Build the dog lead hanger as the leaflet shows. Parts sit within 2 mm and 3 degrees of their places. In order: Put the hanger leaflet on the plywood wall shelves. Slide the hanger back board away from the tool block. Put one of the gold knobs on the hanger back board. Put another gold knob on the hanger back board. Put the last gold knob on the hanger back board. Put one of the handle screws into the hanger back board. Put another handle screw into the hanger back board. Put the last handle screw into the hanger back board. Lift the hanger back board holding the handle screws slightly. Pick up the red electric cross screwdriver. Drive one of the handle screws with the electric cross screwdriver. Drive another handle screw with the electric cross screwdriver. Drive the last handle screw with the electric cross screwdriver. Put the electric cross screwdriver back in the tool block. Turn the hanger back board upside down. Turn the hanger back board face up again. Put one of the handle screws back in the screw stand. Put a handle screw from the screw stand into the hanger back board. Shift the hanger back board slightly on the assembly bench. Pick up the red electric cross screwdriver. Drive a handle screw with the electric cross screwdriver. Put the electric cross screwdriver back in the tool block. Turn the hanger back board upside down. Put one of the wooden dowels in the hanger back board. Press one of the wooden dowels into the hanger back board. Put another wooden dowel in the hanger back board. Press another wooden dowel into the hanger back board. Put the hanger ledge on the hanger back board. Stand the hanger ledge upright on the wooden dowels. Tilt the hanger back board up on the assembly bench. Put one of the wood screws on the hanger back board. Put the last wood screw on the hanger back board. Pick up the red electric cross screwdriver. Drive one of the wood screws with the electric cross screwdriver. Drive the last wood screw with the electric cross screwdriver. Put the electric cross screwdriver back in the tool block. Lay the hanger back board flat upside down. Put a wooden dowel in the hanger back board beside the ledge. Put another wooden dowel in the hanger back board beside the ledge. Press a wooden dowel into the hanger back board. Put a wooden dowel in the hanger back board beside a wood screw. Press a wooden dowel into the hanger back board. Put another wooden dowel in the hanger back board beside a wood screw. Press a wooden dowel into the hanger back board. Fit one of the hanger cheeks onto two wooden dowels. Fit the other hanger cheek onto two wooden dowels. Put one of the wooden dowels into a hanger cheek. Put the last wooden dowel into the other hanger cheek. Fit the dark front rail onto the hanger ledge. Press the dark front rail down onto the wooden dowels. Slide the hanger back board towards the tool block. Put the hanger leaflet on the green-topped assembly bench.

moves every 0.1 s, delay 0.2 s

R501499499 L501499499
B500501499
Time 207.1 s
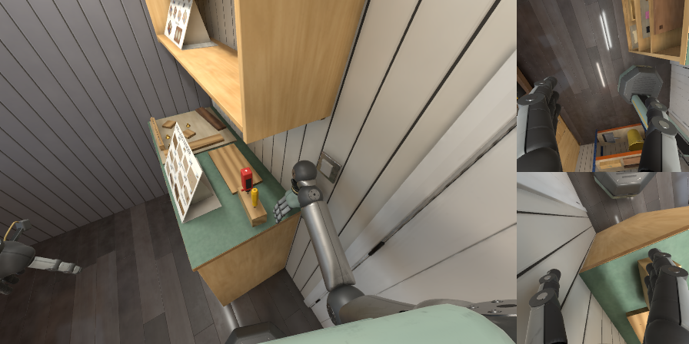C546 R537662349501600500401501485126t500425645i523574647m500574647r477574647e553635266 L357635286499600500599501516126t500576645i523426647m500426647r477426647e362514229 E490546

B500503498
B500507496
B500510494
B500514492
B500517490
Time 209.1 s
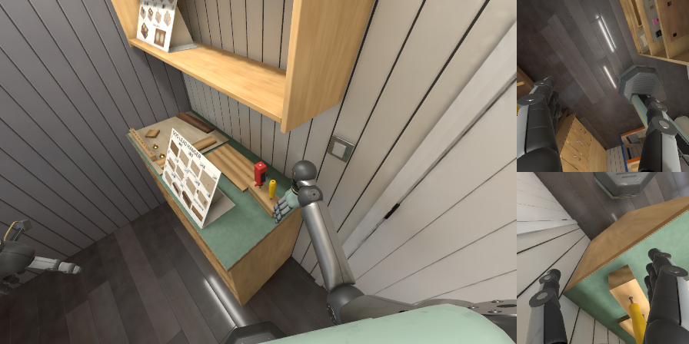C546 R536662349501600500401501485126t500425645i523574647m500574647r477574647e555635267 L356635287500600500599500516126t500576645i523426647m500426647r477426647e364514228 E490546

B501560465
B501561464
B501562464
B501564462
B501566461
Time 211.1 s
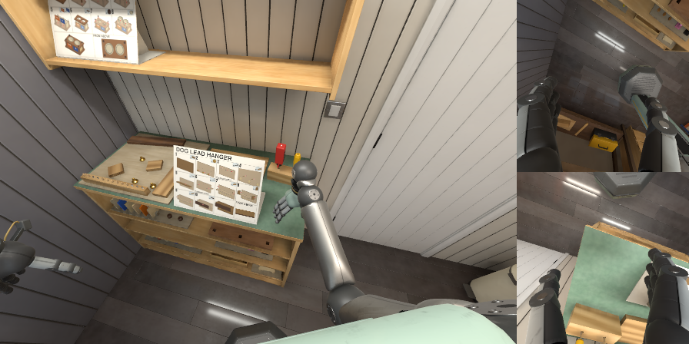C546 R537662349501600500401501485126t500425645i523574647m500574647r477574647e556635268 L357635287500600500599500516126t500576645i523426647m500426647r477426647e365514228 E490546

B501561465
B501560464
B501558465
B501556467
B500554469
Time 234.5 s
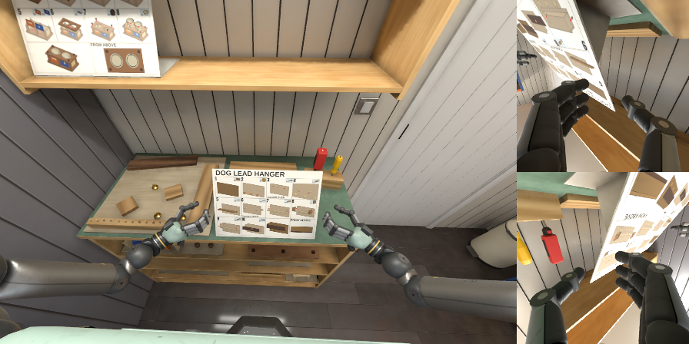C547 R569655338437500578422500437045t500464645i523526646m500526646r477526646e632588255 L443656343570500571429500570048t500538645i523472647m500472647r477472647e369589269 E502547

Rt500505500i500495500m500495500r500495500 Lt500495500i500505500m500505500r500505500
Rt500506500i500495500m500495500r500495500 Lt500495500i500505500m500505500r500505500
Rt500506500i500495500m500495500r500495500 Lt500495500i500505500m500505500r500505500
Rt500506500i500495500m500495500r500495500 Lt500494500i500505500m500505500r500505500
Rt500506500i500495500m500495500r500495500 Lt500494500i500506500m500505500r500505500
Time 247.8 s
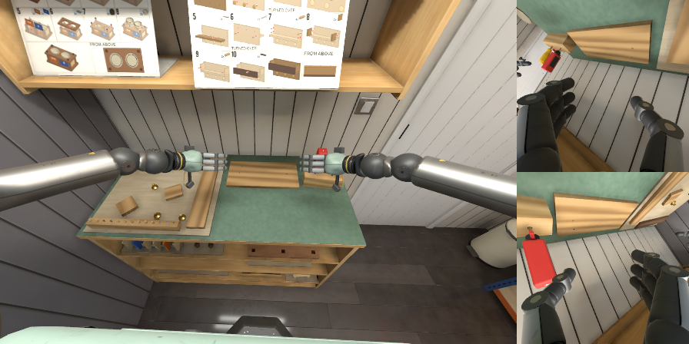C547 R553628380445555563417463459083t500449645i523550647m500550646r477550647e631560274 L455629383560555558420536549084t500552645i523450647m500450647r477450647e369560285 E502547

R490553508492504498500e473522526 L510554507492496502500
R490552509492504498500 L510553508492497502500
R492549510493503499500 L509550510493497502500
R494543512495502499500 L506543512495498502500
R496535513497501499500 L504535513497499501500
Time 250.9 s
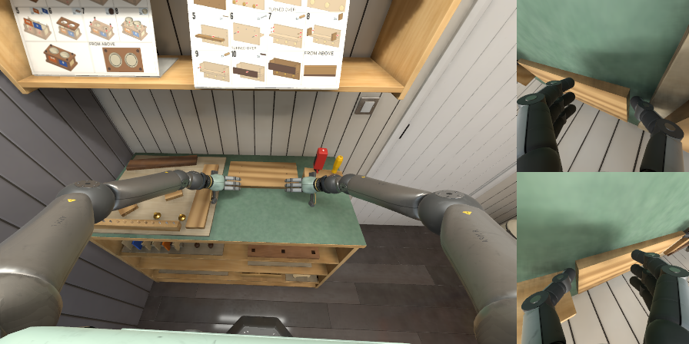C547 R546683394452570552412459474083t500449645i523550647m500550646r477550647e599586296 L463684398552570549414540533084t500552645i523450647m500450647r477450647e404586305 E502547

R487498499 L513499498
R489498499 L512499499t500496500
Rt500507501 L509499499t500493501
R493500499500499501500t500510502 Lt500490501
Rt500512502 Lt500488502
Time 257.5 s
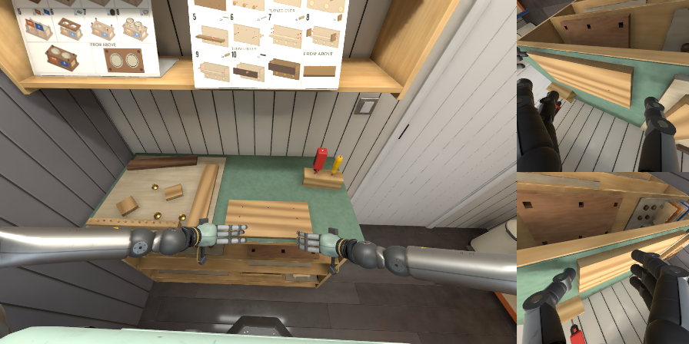C547 R551683327452570553412459475083t500449645i523550647m500550646r477550647e633579261 L466673332552570549415540533126t500575646i523401632m500426647r477401632e369578277 E502547

R500481499
R501476497500500499500
R502477493498500498500
R505484487496500496500
R507494481494500495500
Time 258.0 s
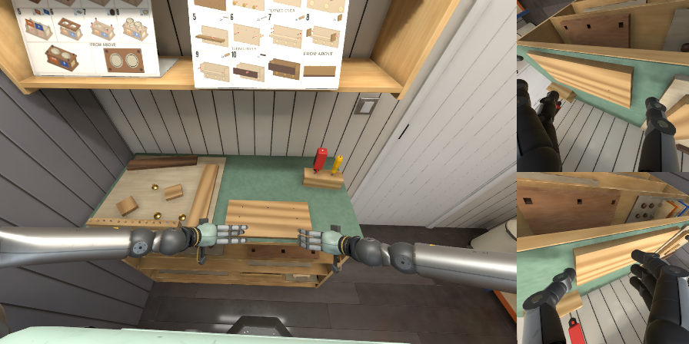C547 R552675326453571552412460475083t500449645i523550647m500550646r477550647e635576259 L466673332552570549415540533126t500576645i523398629m500426647r477398629e368578277 E502547

R510502472491500492500e504490496
R513506465489500490500e503490497
R513507462488500489500
R513508461487500488500
R514507462486500487500
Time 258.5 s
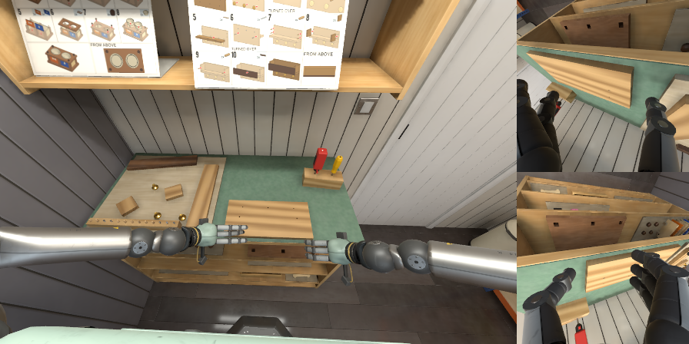C547 R557675313464584541407469481083t500449645i523550647m500550646r477550647e638570255 L466673332552570549415540533126t500576645i523398629m500426647r477398629e369578277 E502547

R514507463486500487500
R514508461486500487500
R514508460486500488500e493501519
R514508460487499488500 Le501498504
R514508463488499489500
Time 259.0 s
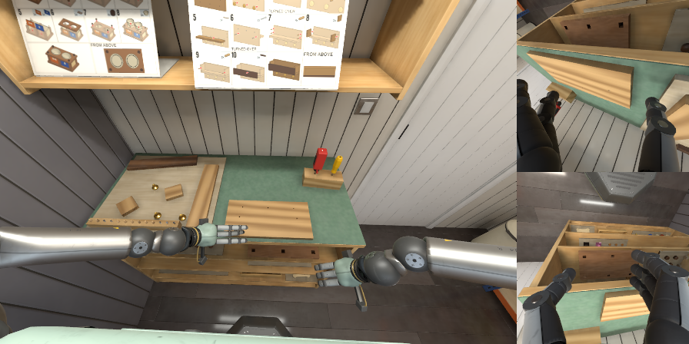C547 R565679291484597518402486486083t500449645i523550647m500550646r477550647e638568257 L466673332552570549415540533126t500576645i523398629m500426647r477398629e369578277 E502547

R511507469490500491500
R508505477493500494500
R504502487496500497500
R501500494
R500500498
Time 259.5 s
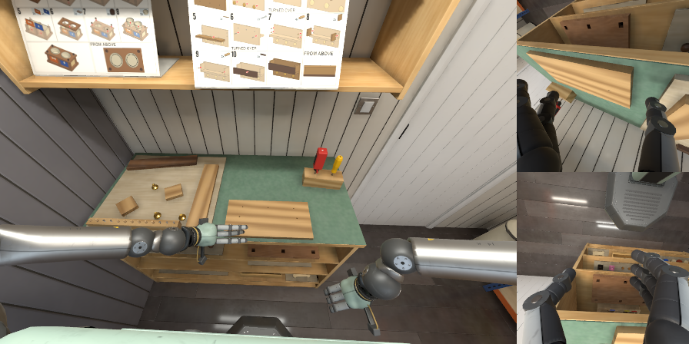C547 R571683275499600501401499487083t500449645i523550647m500550646r477550647e634570264 L466673332552570549415540533126t500576645i523398629m500426647r477398629e369577278 E502547

hold
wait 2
L493498502500502504500t500498500m500503500
L485496506499505508500t500494500m500506500
L478493510498508511500t500491500m500509500
L473493511498509513500t500490499m500510499
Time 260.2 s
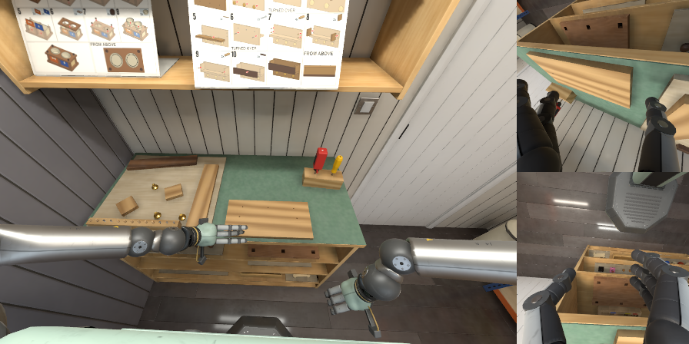C547 R571683275499600500401499487083t500449645i523550647m500550646r477550647e634570265 L465673332551571548414538534126t500575645i523398629m500426647r477398629e369576278 E502547

L470495512498510514500t500490499m500510499
L471497511497511514500t500492499m500510499
L472499512496512515500t500493500m500510500
L473501511496512515500t500494500m500511500
L474502511496512514500t500493500m500511500e510487518
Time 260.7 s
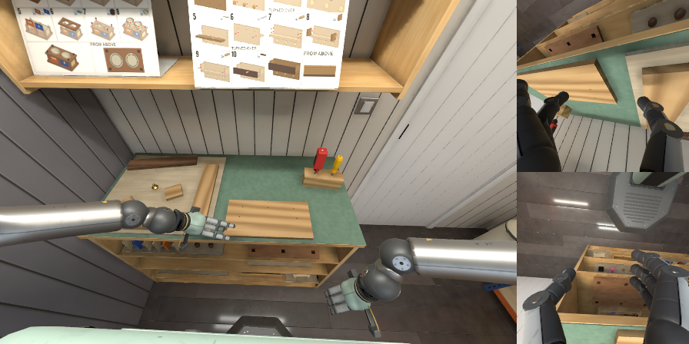C547 R571683275499600500401499487083t500449645i523550647m500550646r477550647e634570265 L452671337542582539414522546105t500563645i523398629m500440647r477398629e367568279 E502547

L475502510495512513500t500492500m500512496e510487518
L474502511495513513500t500492500m500512491
L474503509494513513500t500492500m500511487
L474501510494513512500t500491498m500510488
L472501511494513512500t500491494m500510492
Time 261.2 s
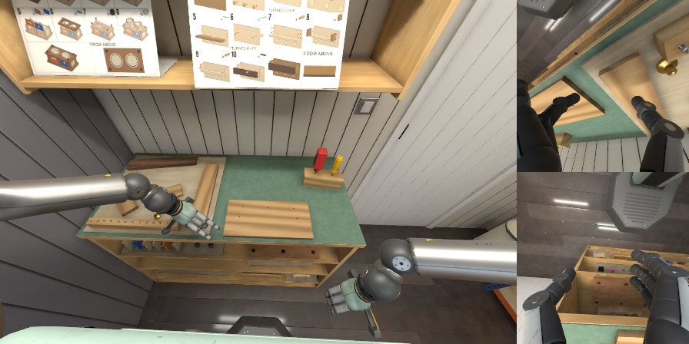C547 R571683275499600500401499487083t500449645i523550647m500550646r477550647e634571265 L437672344526593524424505565078t500554645i523398629m500458644r477398629e371562287 E502547

L470501512493513511500t500491491m500510496
L470500513493513510500t500491488m500510499
L471501513493512510500t500491488m500505500
L475505510494510508500t500490492m500505500
L484510506497507505500t500492496
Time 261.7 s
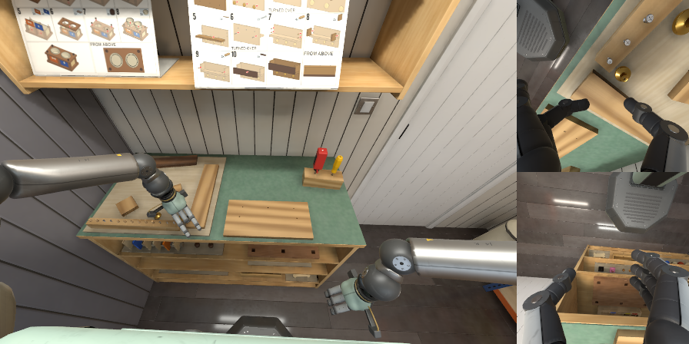C547 R571683275499600500401499487083t500449645i523550647m500550646r477550647e634570265 L422673350510599508442499581048t500540639i523398629m500474631r477398629e379558296 E502547

L492513502499503503500t500493499
L497509500t500494500
L499503499500500501500t500493501
hold
Lt500496500
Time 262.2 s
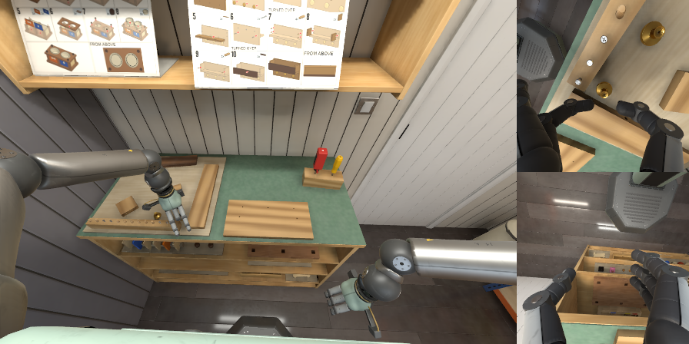C547 R571683275499600500401499487083t500449645i523550647m500550646r477550647e634570264 L412678354500600500453500588029t500527628i523398629m500480630r477398629e385560301 E502547

Lt500499499i500500501m500504499r500501501
Lt500496497i500504503m500510496r500505504
Lt500499500i500500501m500500501r500499500
Li500499499m500497501
Li500497497
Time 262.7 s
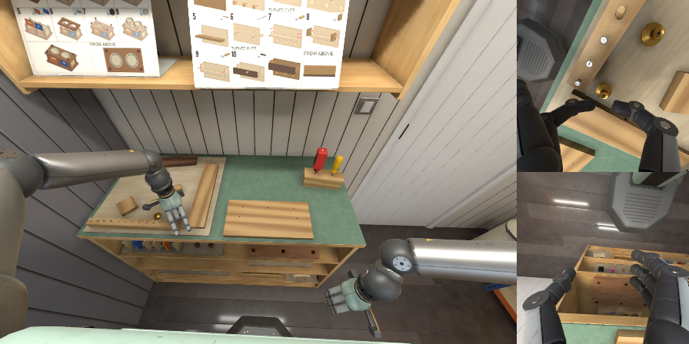C547 R571683275499600500401499487083t500449645i523550647m500550646r477550647e634570264 L412678354499600500453500589020t500521628i523398630m500484629r477399630e385560302 E502547

Li500496497r500499499
hold
hold
Li500499499
hold
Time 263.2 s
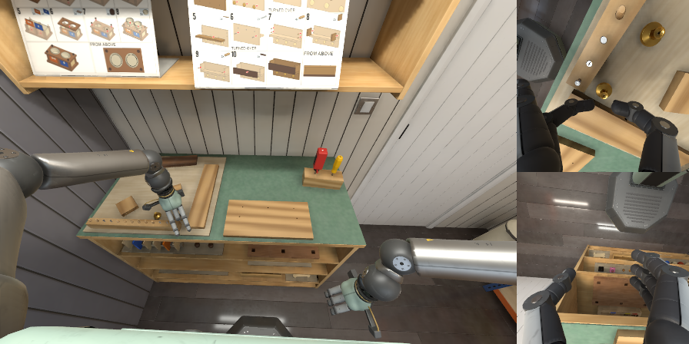C547 R571683275499600500401499487083t500449645i523550647m500550646r477550647e634570264 L412678354499600500453500588022t500521629i523399630m500481630r477398629e385560302 E502547

hold
L501508500500501499500
L502516501e509509505
L502518500e511510507
L501514500e508508504
L500508499
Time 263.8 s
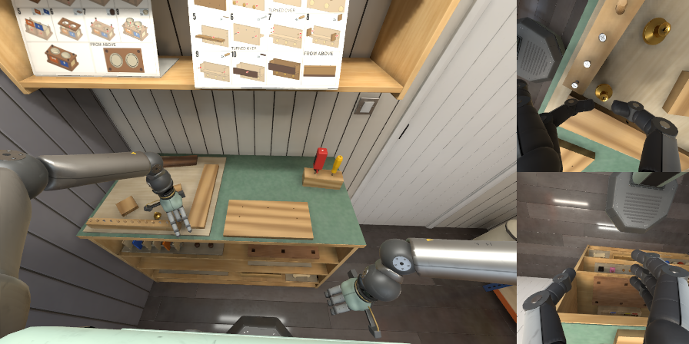C547 R571683275499600500401499487083t500449645i523550647m500550646r477550647e634570265 L412682354500600500454500589022t500521629i523397629m500481630r477398629e387562303 E502547

hold
hold
hold
hold
L500498500
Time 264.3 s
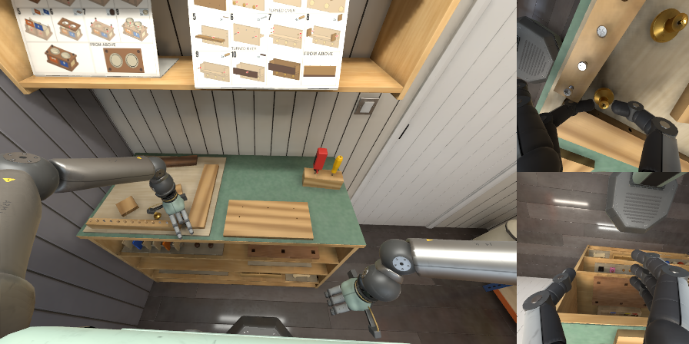C547 R571683275499600500401499487083t500449645i523550647m500550646r477550647e634571264 L413686354500600500454500589022t500521629i523397629m500481630r477398629e389564303 E502547

hold
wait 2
Lt500496500m500503500
Lt500495500m500505500
Lt500495500
Lt500496500m500505500
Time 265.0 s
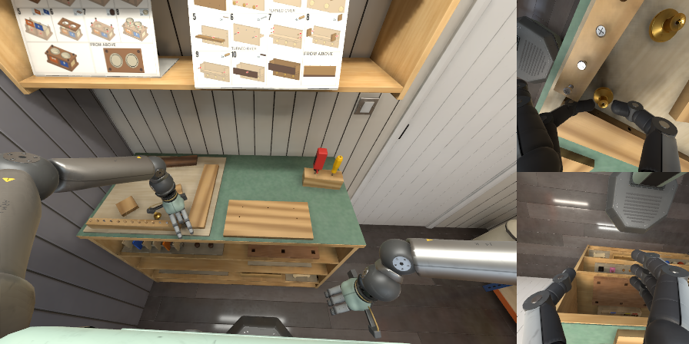C547 R571683275499600500401499487083t500449645i523550647m500550646r477550647e634570264 L413686355500600500454500589020t500520629i523397629m500482630r477398629e389564304 E502547

Lt500497500m500505500
Lt500502500m500501500
Lt500500498i500501501m500503498r500501501
Lt500498497i500505504m500505496r500504504
Li500506505m500505497r500506505
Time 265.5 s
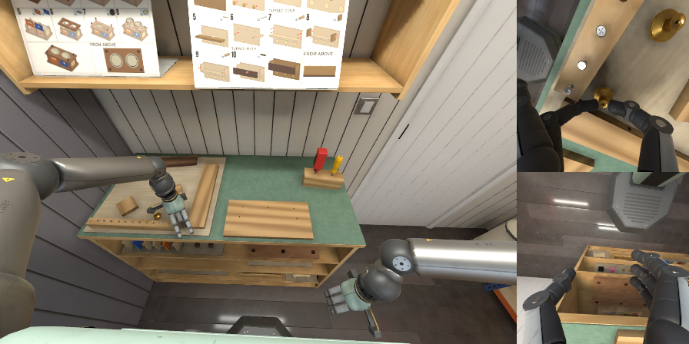C547 R571683275499600500401499487083t500449645i523550647m500550646r477550647e634571264 L413686355500600500454500589012t500516629i523397629m500487631r477398629e389564304 E502547

Lt500498499i500506505m500503499r500506505
Lt500496499i500506505m500504499r500506505
Li500506505m500505499r500506505
Lt500495499i500507505m500506498r500507505
Lt500495498m500507497r500505503
